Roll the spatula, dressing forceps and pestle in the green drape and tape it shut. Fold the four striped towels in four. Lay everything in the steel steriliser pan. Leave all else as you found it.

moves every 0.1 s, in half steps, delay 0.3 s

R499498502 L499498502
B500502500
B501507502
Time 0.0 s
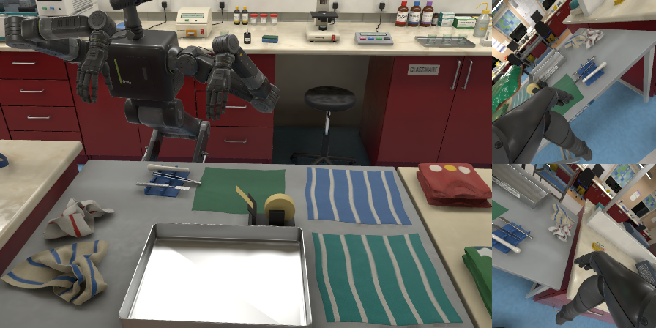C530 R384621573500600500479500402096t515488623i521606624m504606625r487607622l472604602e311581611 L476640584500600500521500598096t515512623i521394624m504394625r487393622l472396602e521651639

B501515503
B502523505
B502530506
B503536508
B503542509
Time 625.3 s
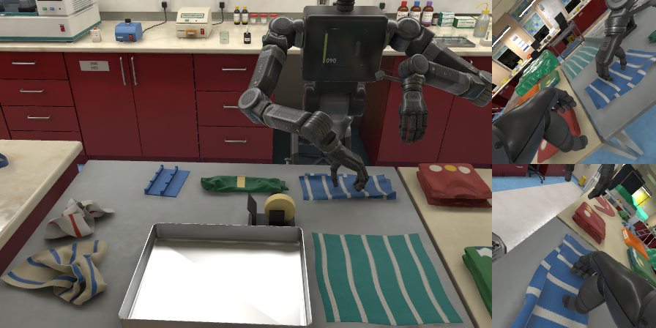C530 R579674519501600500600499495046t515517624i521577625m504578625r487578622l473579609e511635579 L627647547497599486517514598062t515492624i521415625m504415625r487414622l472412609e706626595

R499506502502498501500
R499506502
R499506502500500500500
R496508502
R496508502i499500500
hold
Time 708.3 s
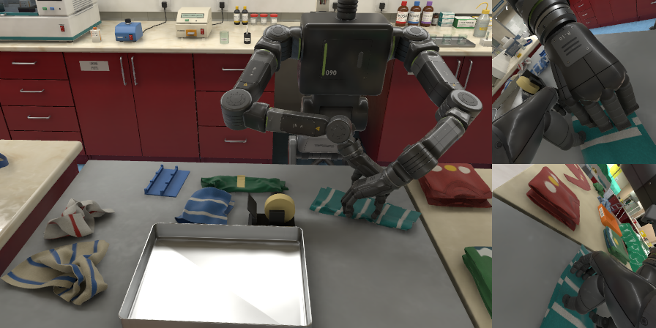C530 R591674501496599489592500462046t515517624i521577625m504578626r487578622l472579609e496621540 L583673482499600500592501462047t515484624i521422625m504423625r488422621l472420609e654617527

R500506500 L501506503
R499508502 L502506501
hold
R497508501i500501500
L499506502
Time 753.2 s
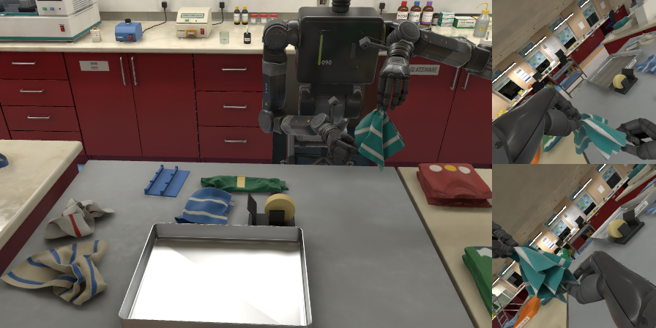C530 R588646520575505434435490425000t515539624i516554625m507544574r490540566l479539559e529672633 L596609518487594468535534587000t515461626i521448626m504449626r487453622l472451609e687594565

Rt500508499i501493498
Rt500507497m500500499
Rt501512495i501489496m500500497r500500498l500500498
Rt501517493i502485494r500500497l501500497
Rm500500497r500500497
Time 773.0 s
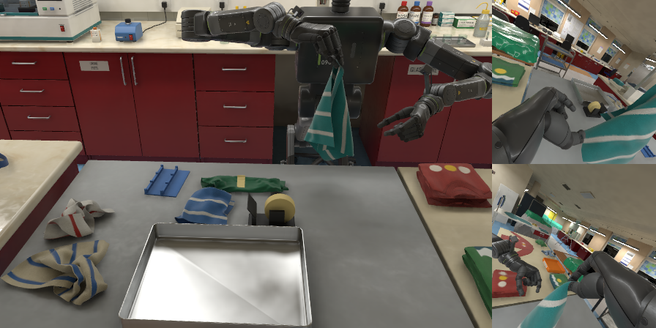C530 R563580523554581477563443447000t514542625i518552626m507545563r490543556l478542551e463574593 L601627517408539496498505600027t515482624i515425626m506456574r490460566l478461560e707618592

R497498505500470500500 L494504499501504510500i500501500
R497498505500470500500 L495504497501502510500t500499500
R496498507500470500500 L493504496501502510500
R499498506500470500500 L492502498503504511500t500499500
R499498506500470500500 L492502498503504511500i500501500
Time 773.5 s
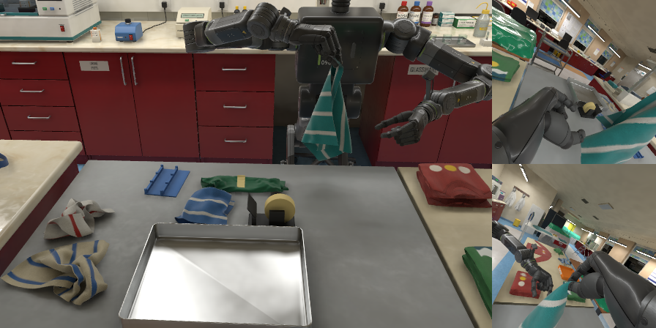C530 R563580524558581491574443465000t514542625i518552626m507545563r490543556l478542551e466580588 L599628516405530499500503600025t515481624i515425626m506457574r490460566l478461560e706619591

R499500506500470500500e528524468 L493502496503502511500
R499498506500470500500e533530463 L493504496503502511500e497476485
R497500505500474500500 L494504499501502510500
R497498505500478500500 L497500498500502507500t500499500i500501500
R498500503500484500500e520508481 L497504501501502505500
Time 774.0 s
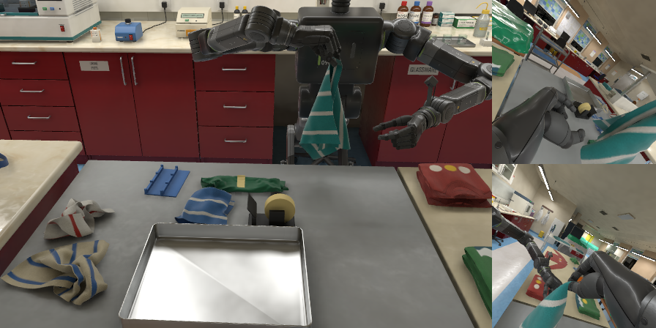C530 R562580526559581506580442485000t514542625i518552626m507545563r490543556l478542551e471585580 L597629515402521502503501600024t515480624i515426626m506457574r490460566l478461560e705617588

R500498504500488500500 L498498499
hold
hold
hold
hold
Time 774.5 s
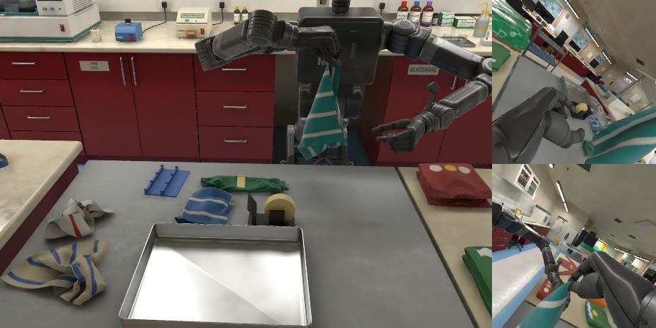C530 R562581526557580516582442498000t514542625i518552626m507545563r490543556l478542551e477589575 L596630514401515504504500600023t515479624i515427626m506457574r490460566l478461560e704612585

hold
hold
hold
hold
hold
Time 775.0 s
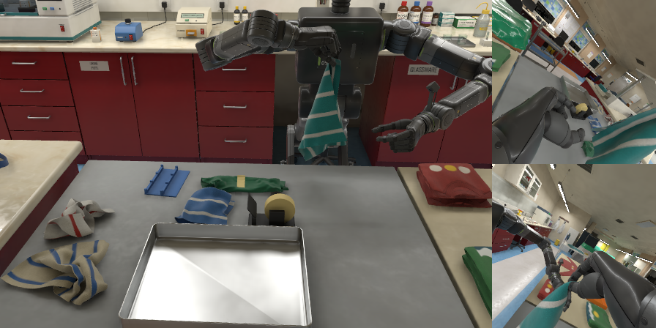C530 R562581527557581517582442499000t514542625i518552626m507545563r490543556l478542551e477588574 L596630514401515504504500600023t515479624i515427626m506457574r490460566l478461560e704612585

hold
hold
hold
hold
hold
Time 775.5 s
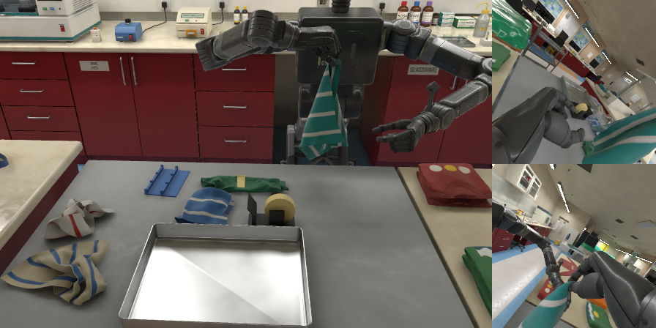C530 R562581527557581517582442499000t514542625i518552626m507545563r490543556l478542551e477588574 L596630514401515504504500600023t515479624i515427626m506457574r490460566l478461560e704612585

hold
hold
hold
hold
hold
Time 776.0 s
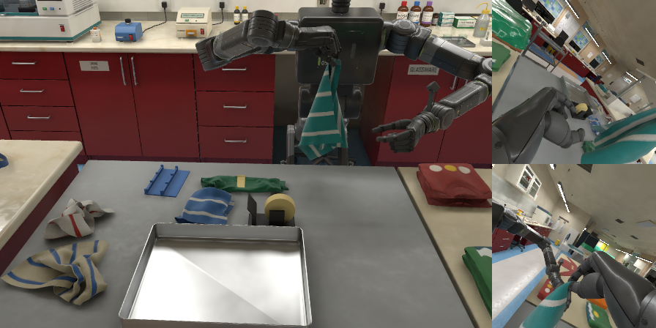C530 R562581527557581517582442499000t514542625i518552626m507545563r490543556l478542551e477588574 L596630514401515504504500600023t515479624i515427626m506457574r490460566l478461560e704612585

hold
L495498501498502499500
L489496503i500501500
L485494503494504499500t500495499i500505499l500500499
L480496502492506498500t500498500i500502500
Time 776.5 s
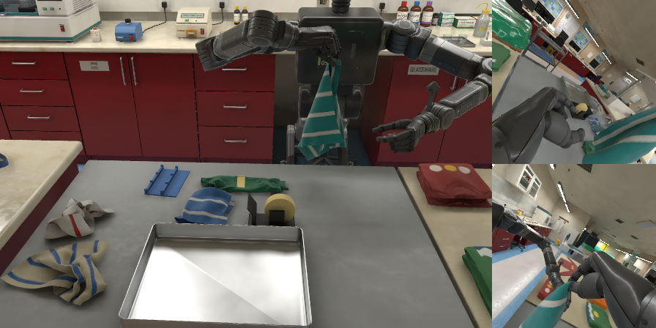C530 R562581527557581517582442499000t514542625i518552626m507545563r490543556l478542551e477588574 L596630514401515504504500600023t515479624i515427626m506457574r490460566l478461560e704612585

L476494502489508496500t500497500i500503500
L468496503490508494500t500494499i500507499m500500498r500499498l501500498
L466496503488510493500t500499500i500501500m500500501r500500501l501500500
L466496503488510493500t500496499i500504499m500500499r500500499
L467494502487510495500t500501501i500498501m500500502r500500501
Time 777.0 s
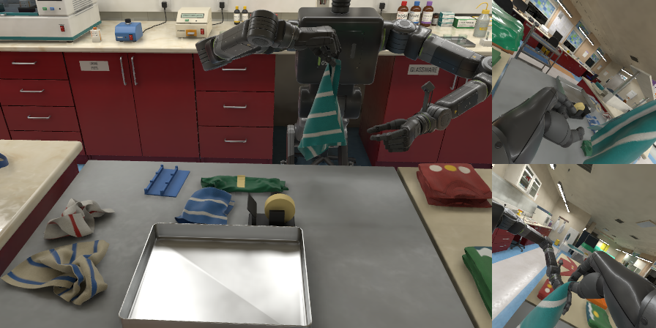C530 R562581527557581517582442499000t514542625i518552626m507545563r490543556l478542551e477588574 L592629514402518508509506599018t515476624i515431625m506457574r490460566l478461559e702609581

L464496502487508495500t500499500i500502500m500500501
L464496502488508493500t500501501i500500501
L463498504488508493500t500497499i500503499
L466496503491506495500t500492498i500507498m500500498r500500498l500500498
L465500505495504497500t499500500i499500500m500499500r500500501l500500501
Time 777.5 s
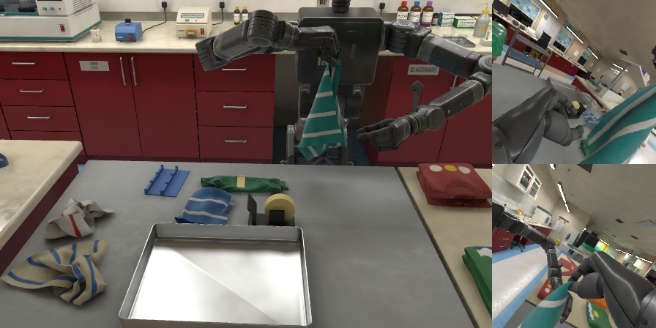C530 R562581527557581517582442499000t514542625i518552626m507545563r490543556l478542551e477588574 L583629514404524513517516597013t515473624i516433625m506457574r490460566l479461559e697606575

L462504506m500500501r500500501l500500501
L461508508t500504501i500497501
L464510510i500499500
L472508509
L480506507
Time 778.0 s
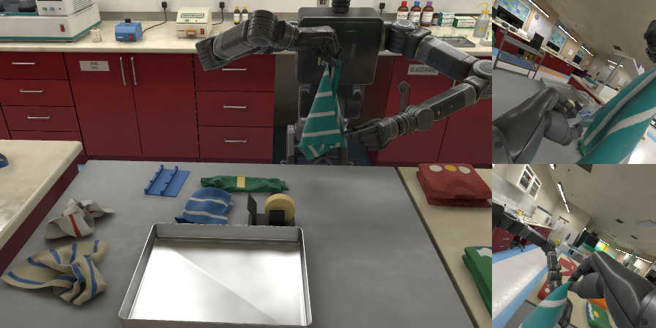C530 R562581527557581517582442499000t514542625i518552626m507545563r490543556l478542551e477588574 L574630515405528516522520595011t515472624i515434625m506457574r490460566l479461560e691609570

L485504505
hold
hold
hold
Lt500498500i500502500
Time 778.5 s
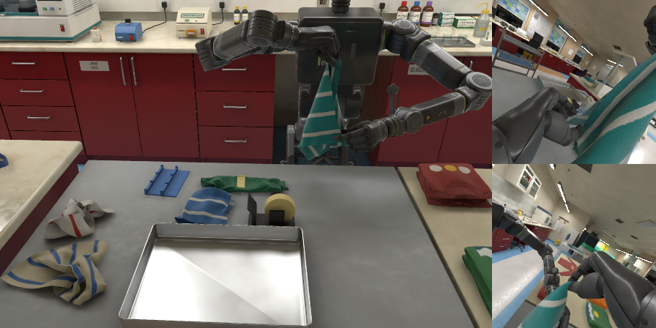C530 R562581527557581517582442499000t514542625i518552626m507545563r490543556l478542551e477588574 L568632516405528516522520595012t515472624i515434625m506457575r490460566l479461560e686619571

Lt500497500i500503500m500500499
Lt501493498i501507498m500500497r500500498l500500498
Lt500499500i500501500m500499500r499500500l501500500
Lt500497499i500504499m500499500r500500499l500500499
Lt499503501i499498501m500500502r500500501l500500501
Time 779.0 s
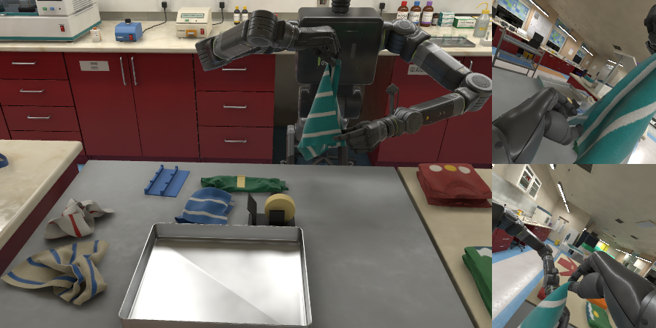C530 R562581527557581517582442499000t514542625i518552626m507545563r490543556l478542551e477588574 L568632516405528516522520596007t515469624i516438625m506457573r490460566l479461559e686620571

Lt500502500i500499500
Lt500497499i500503499m500500499r500500499l501500500
Lt500501500i500499500m499500500r500500501
Lt500496500i500503500m500500499r500500499l500500499
Lt500493499i501507499m500500497r500500497l500500498
Lt501490498i502510497l501500497
Lt500503501i500498501m500500502r500500502l500500501
Lt500505502i499495502m500500503r500500503
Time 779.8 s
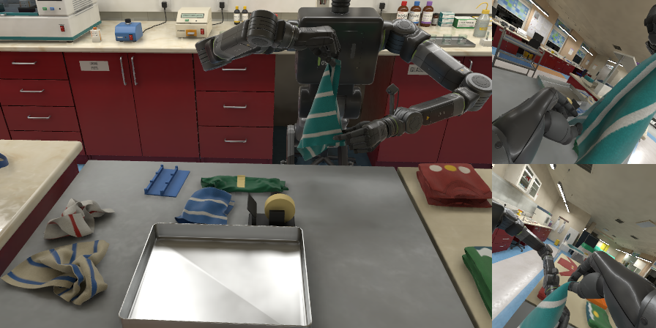C530 R562581527557580517582442499000t514542625i518552626m507545563r490543556l478542551e477588574 L568632516405528516522520596004t515467623i516440625m506456573r490460565l479461559e686620571

Lt500499500i500501500m500500501r500500501l500500501
Lt500491497i501509497m500500497r500500497l501499498
Lt500499501i500500501m500500501r500500501l500500501
Lt499502501i499496501m500500502r500500502
Lt500497499i500502499m500500501r500499500l500500501
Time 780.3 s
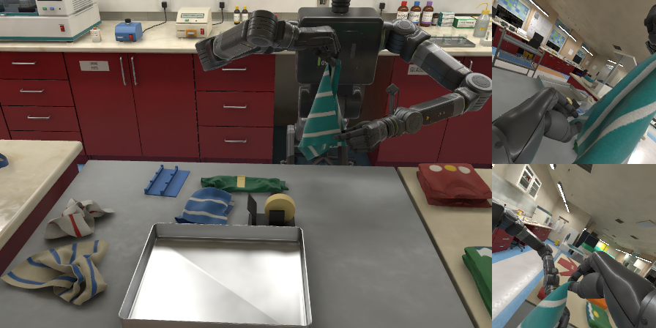C530 R562581527557580517582442499000t514542625i518552626m507545563r490543556l478542551e477588574 L568632516405528516522520596000t516464623i516444624m506456573r490460565l479461559e686620571

Lt501489497i502510497m500500497r500500497l501500497
Lt501489497i502510497r500500497
Lt500503501i499496501m500500501r500500502l500500501
Lt500497499i500501499m500500502r500500502l500500502
Lt501493498i501506498m500500499r500499499l500499499
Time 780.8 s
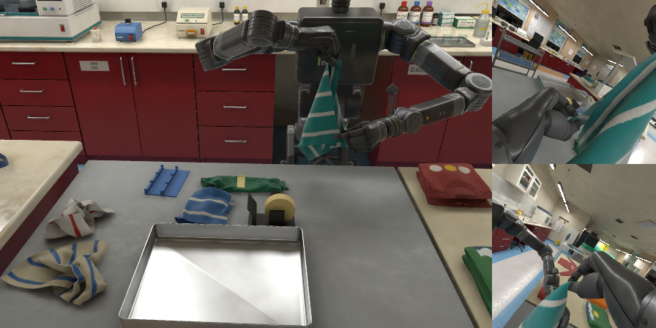C530 R562581527557580517582442499000t514542625i518552626m507545563r490543556l478542551e477588574 L568632516405528516522520596000t516461623i517446624m506456572r490460564l479461557e686620571

Lt501490497i502510497m500500497r500500497
Lt501490497m500500497r500500497
Lm500500497r500500497l501499498
Lm500500497l501499498
Li501510496m500500497r500500497l500500498
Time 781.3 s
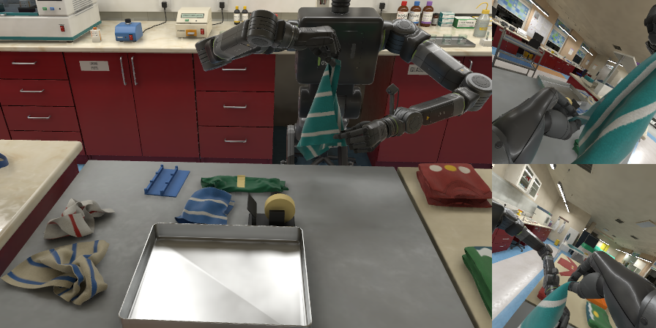C530 R562581527557580517582442499000t514542625i518552626m507545563r490543556l478542551e477588574 L568632516405528516522520596000t516460624i517446624m507456571r490459563l479460557e686620571

Lm500500497l500500498
Lm500500497r500499497l500500498
Lt501489496m500500497l500499498
Ll500499498
Lm500499498r499499498
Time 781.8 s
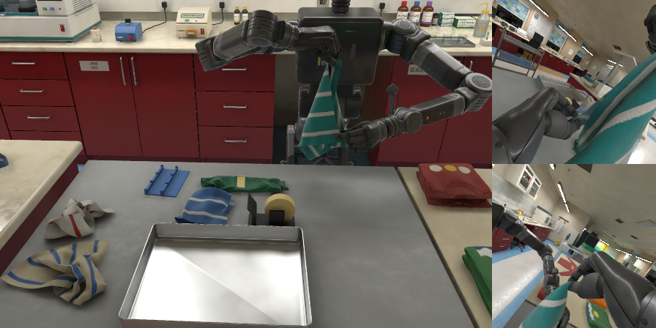C530 R562581527557580517582442499000t514542625i518552626m507545563r490543556l478542551e477588574 L568632516405528516522520596000t516460624i517446624m507456566r491459559l479459553e686620571

hold
Lr499499499
hold
Lr500499500
L501498503
hold
